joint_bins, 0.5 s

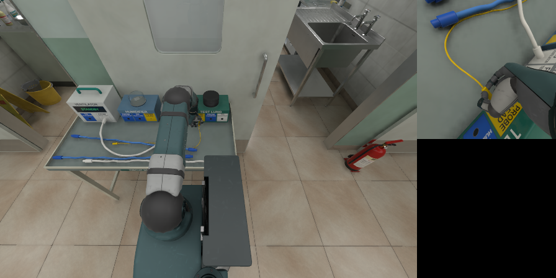R joints 92 70 66 36 -99, -1 -623 43, -60 -18 -78, 79 2 -61, 1, tips 19 35 106, 18 57 107, 6 45 63. Torso joints 763. Base. Head -90 54. Camera -60 100 885, 0 -58 -81, -100 0 0

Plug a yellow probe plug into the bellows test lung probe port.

128 132 122 129 128 1 126 124 131 127 132 131 128 128 128 128 128 128 128 128 128
